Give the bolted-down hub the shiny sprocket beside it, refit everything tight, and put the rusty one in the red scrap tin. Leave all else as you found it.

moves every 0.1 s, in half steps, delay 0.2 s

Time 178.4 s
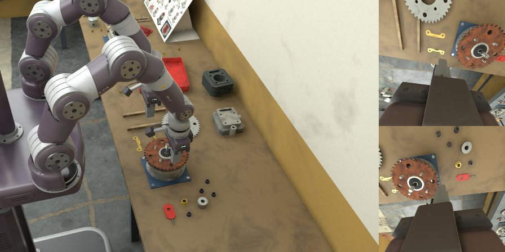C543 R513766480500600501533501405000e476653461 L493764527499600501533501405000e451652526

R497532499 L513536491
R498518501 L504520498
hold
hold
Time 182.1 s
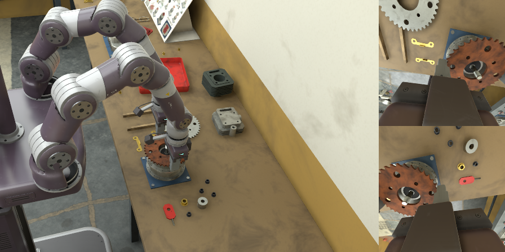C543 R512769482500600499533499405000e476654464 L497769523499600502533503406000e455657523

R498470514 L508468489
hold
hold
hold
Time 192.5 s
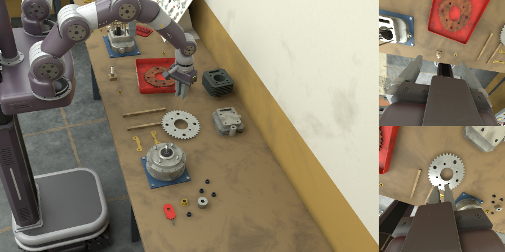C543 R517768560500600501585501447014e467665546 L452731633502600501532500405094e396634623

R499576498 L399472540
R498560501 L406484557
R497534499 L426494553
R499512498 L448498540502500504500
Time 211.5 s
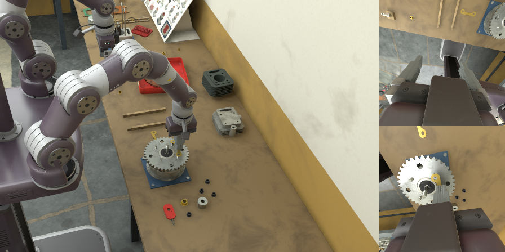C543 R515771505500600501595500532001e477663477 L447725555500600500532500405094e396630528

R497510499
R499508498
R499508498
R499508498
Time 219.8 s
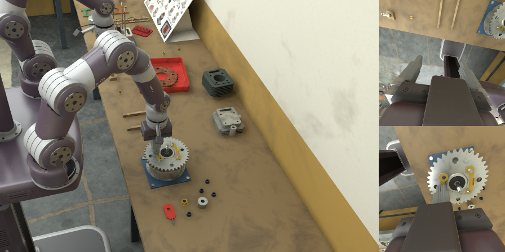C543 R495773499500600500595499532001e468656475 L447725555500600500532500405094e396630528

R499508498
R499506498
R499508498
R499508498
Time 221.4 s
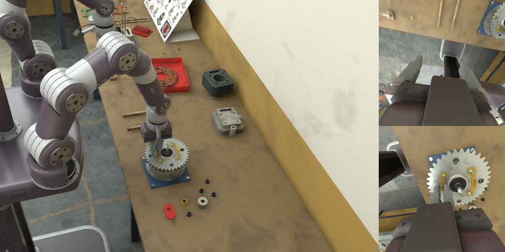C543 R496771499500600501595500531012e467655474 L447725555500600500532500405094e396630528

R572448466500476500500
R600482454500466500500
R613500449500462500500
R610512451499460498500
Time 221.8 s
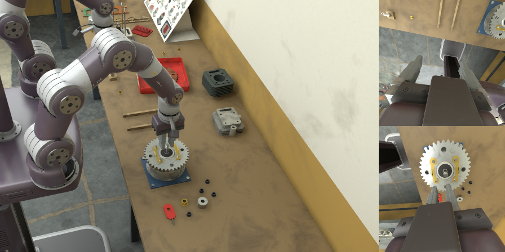C543 R510759493500600501588500548022e471651467 L447725555500600500532500405094e395630528

R589546459499456498500
R565580469499454498500
R534602483501458497500
R510608493501464497500
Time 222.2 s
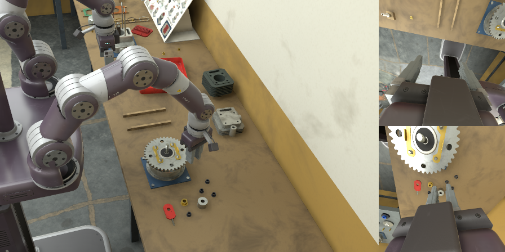C543 R531772484499600501565500576022e485663464 L447725555500600500532500405094e395630528

R499588498501476497500
R497558499501488497500
R497530499
R497510499499498498500
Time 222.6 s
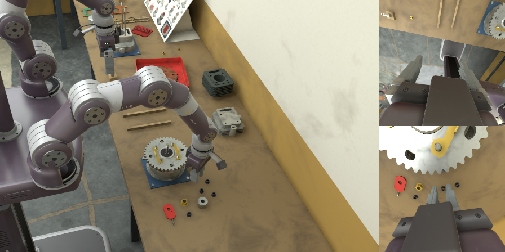C543 R532788483499600501553500585022e492677466 L447725555500600500532500405094e395630528

hold
hold
hold
hold
hold
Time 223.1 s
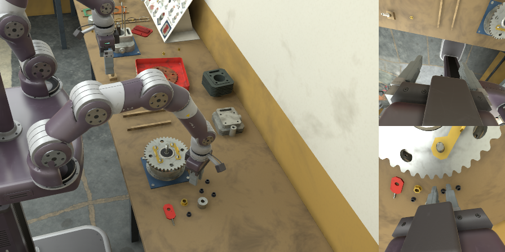C543 R532789483499600501552500585022e492678466 L447725555500600500532500405094e395630528

R498498501
hold
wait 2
R509508491
R520520483
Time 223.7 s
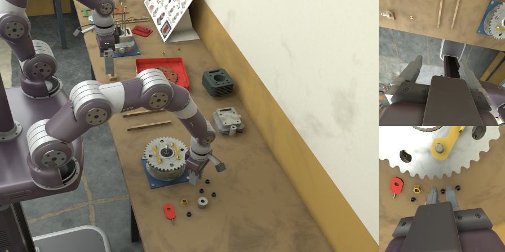C543 R532789483500600501553500585022e492678467 L447725555500600500532500405094e395630528

R526528480
R525530483
R513526491
R503520496
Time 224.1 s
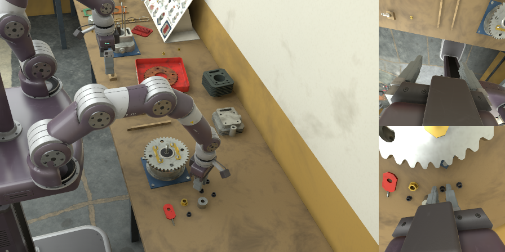C543 R537795480499600501553500585022e496684465 L447725555500600500532500405094e395630528

R497510499
R497502499
hold
R499498498500500500478
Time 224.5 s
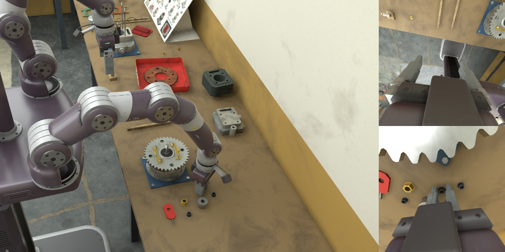C543 R538798480499600501553500585022e497687465 L447725555500600500532500405094e395630528

hold
hold
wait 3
R498478501
R498452501
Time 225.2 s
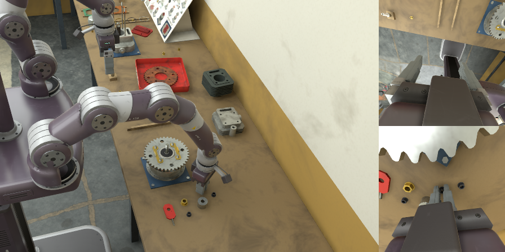C543 R538798479499600501553500585012e497687464 L447725555500600500532500405094e395630528

R497420499
R497396499500498500500
R489386505500492500500
R477394516500482500500
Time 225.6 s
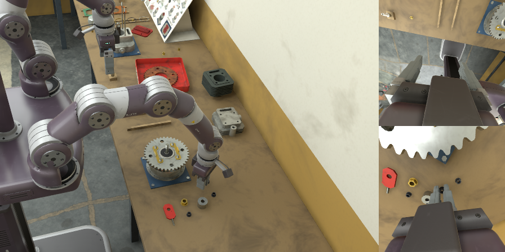C543 R538785480500600501552499585012e492674463 L447725555500600500532500405094e395630528

R448430540500456500500
R421470560499430503500
R412492569499424503500
R418502564501430502500
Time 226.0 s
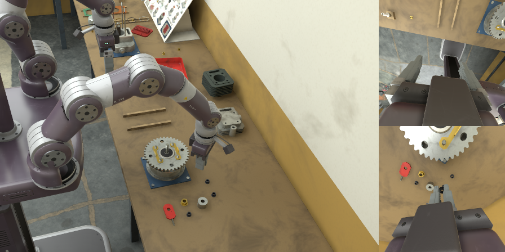C543 R530767486501600501530499595012e482661466 L447725555500600501532501405094e396630528

R441516543501452502500
R470526520503476501500
R489522505503490501500
hold
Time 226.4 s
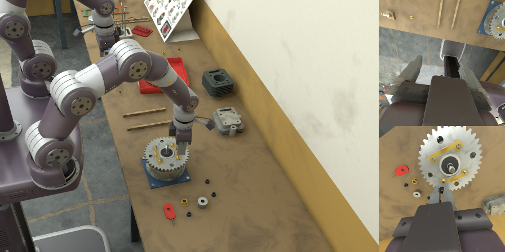C543 R515769497500600500487500599012e477660472 L447725555500600500532500405094e396630528

hold
hold
hold
hold
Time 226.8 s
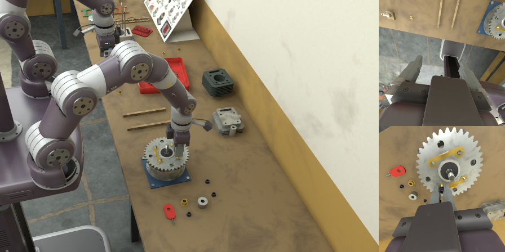C543 R515771498500600501485499599012e477661472 L447725555500600500532500405094e396630528

hold
R497500499
R496502497
R496504497
R498506496
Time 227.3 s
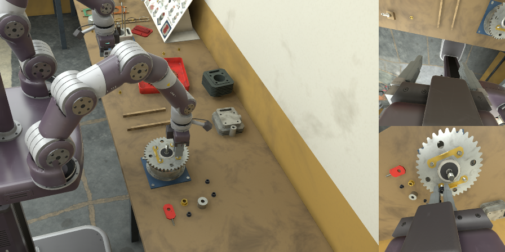C543 R515771498500600501485499599012e477661472 L447725555500600500532500405094e396630528

R499508498
R497508499
R497508499
R497508499
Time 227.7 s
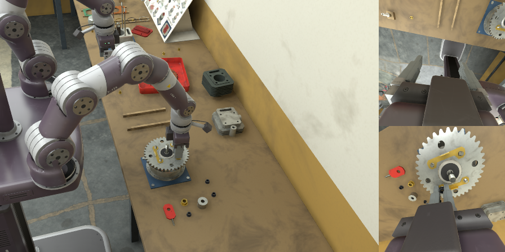C543 R515773497500600501485499599012e478662473 L447725555500600500532500405094e396630528

R499506498
hold
hold
hold
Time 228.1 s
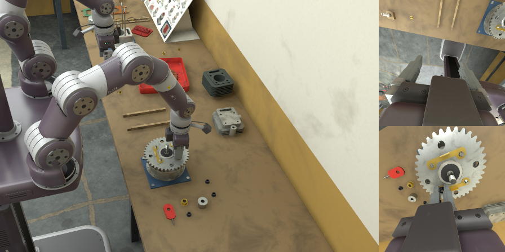C543 R515774497500600501485499599012e478663473 L447725555500600500532500405094e396630528

R499504498500528500500
R499504498500560500500
R499504498500586500500
R499504498498606501500
R499502498498616501500
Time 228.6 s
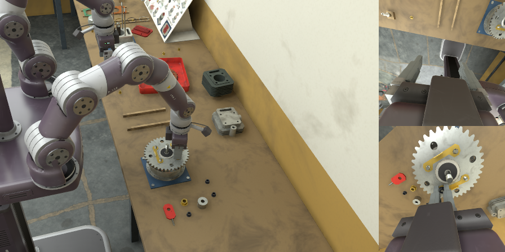C543 R515774498500600501524499597012e478663473 L447725555500600500532500405094e396630528

R498502496499616503500
R498502496499616503500
R498502496499618503500
R497502495499618503500
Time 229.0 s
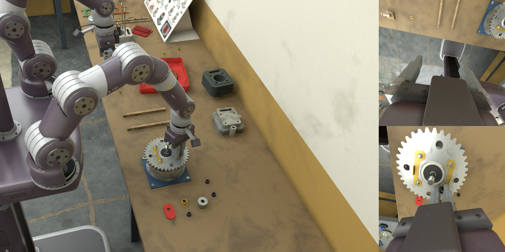C543 R515774498500600501584499554012e478663473 L447725555500600500532500405094e396630528

R495502496499618503500
R495502496499618503500
R495502496499618503500
R494502496499618503500
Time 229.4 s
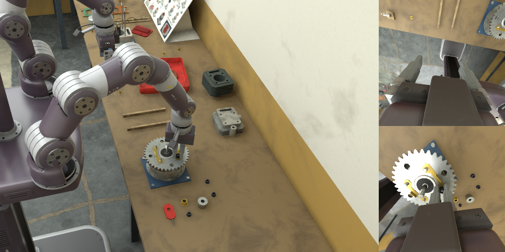C543 R515774498500600502591500458012e478663473 L447725555500600500532500405094e396630528

R494500496499618503500
R492500497499616503500
R492500497502616504500
R492500497502618504500
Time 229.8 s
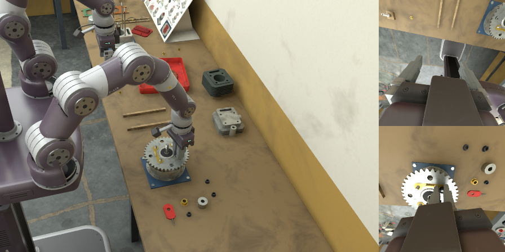C543 R516774498501600501525501403012e478663473 L447725555500600500532500405094e395630528

R493500499500618504500
R493500499499618503500
R494500501501618502500
R494500501501616502500
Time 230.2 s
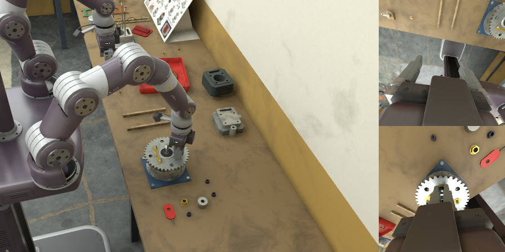C543 R516774497501600501441502419012e478663473 L447725555500600501532500405094e395630528

R495500503501616502500
R495498503501618502500
R495498503501614502500
R497498504501592502500
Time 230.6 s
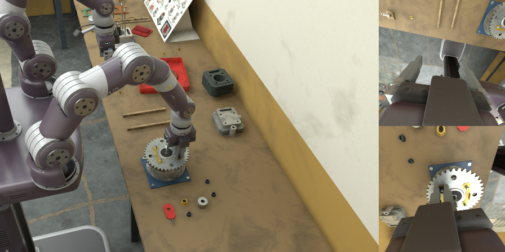C543 R515774497501600501401501483012e478663473 L447725555500600501532500405094e395630528

R497498504501568502510
R497498504503538501506
hold
R499498498500502500500
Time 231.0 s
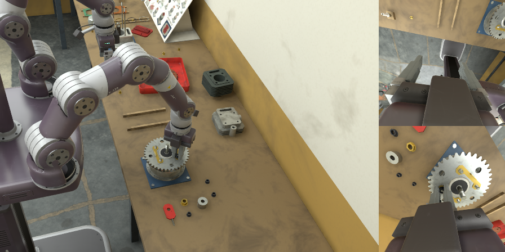C543 R515774497501600501410500543022e478663473 L447725555500600500532500405094e395630528

hold
R499492498
R497486499500494500500
R497488499500470500500
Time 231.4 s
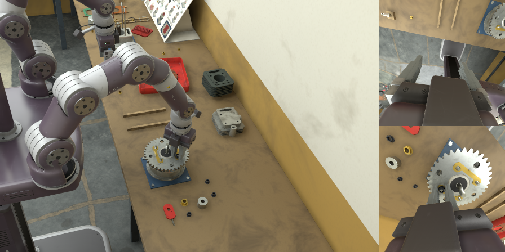C543 R515774498500600501411500545018e478662473 L447725555500600500532500405094e396630528

R497494499500444500500
R499498498502416499500
R499498498502396499500
R497500499500390500500
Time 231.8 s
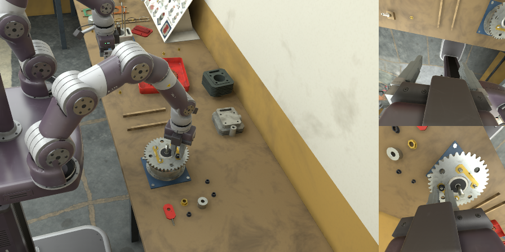C543 R515772498500600501401500516018e478661473 L447725555500600500532500405094e396630528

R497500499499388498500
R497498499501388497500
R497498499502388499500
R499498498500386500500
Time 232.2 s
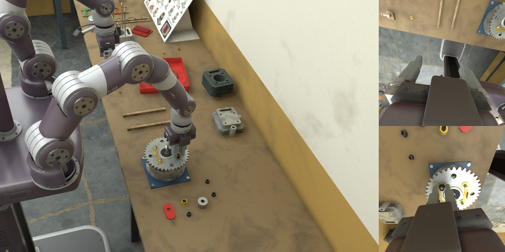C543 R515773498500600501422501437018e478661473 L447725555500600500532500405094e396630528

R499498498500386500500
R499498498500388500500
R497498499502388499500
R497498499502386499500
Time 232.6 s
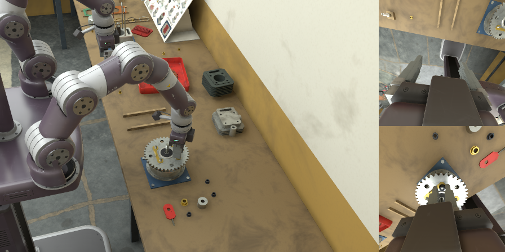C543 R515772498499600502497502400018e478662473 L447725555500600500532500405094e396630528

R499498498501388497500
R499498498501388497500
R497498499499388498500
R497498499499386498500
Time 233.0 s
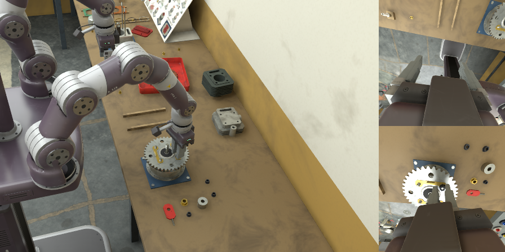C543 R515772498500600502580501440018e478662472 L447725555500600500532500405094e396630528

R499500498500386500500
R499500498500388500500
R499498498502388499500
R497498499501388497500
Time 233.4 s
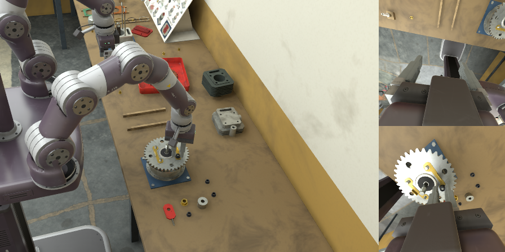C543 R515773498499600501598501522018e478662473 L447725555500600500532500405094e396630528

R496498497501388497500
R496498497500388500500
R499498498500390500500
R500498500502406499500
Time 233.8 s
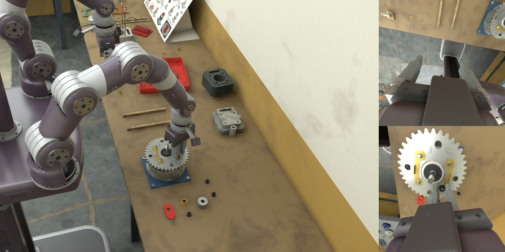C543 R515772497500600501547500588018e478662473 L447725555500600500532500405094e396630528

R499500498502430499500
R499506498501462497500
R497512499499488498500
hold
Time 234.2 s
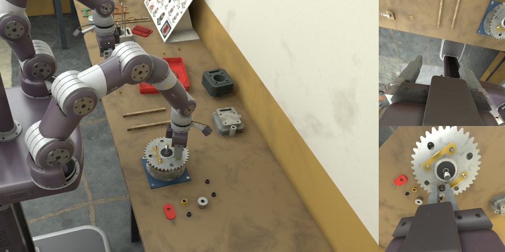C543 R515773498500600501497499600018e478662473 L447725555500600500532500405094e396630528

hold
R499498498
hold
R499498498500500500482
hold
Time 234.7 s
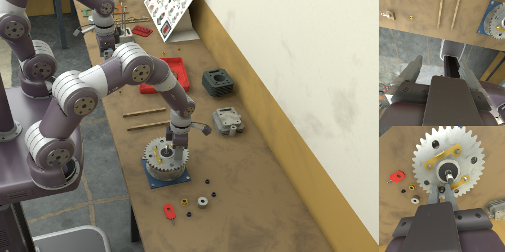C543 R515774498500600500495500600018e478663473 L447725555500600500532500405094e396630528

hold
hold
R497498499502504499500
R497498499502528499500
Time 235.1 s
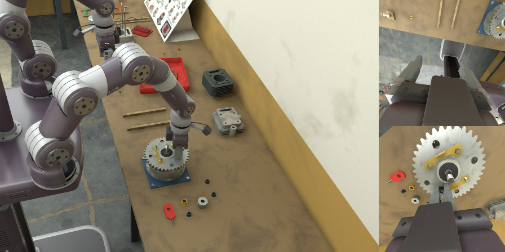C543 R515774497500600500495500600012e478663473 L447725555500600500532500405094e396630528

R497498499500554500500
R497498499500582500500
R497498499501604502500
R499498498501612502500
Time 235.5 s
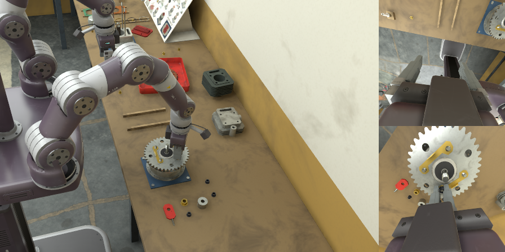C543 R515774497501600501533499594012e478663473 L447725555500600500532500405094e396630528

R499498498500614500500
R499498498498614501500
R496498497498614501500
R496498497500614500500
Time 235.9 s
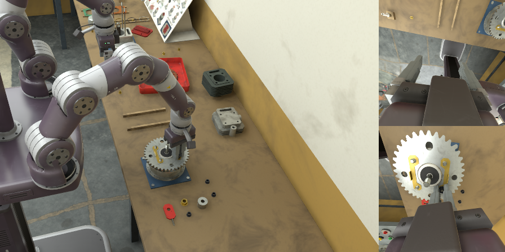C543 R515774498500600500597499526012e478663473 L447725555500600500532500405094e395630528

R496498497501614502500
R496498497501614502500
R496498497500614500500
R496498497500614500500
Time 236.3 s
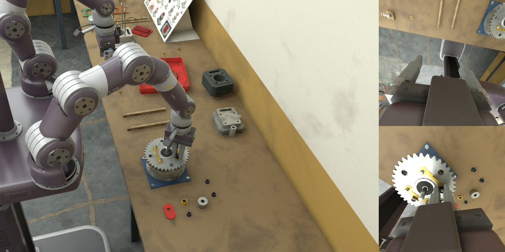C543 R515774498501600501588500452012e478663473 L447725555500600500532500405094e395630528

R496498497501614502500
R495498498501614502500
R495498498501614502500
R495498498501614502500
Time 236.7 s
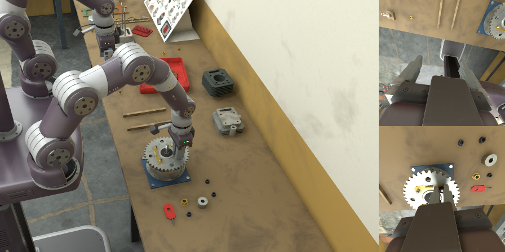C543 R515775497501600501510500400012e478663473 L447725555500600500532500405094e395630528

R495498498501614502500
R495498498501614502500
R495498498501614502500
R496500500501614502500
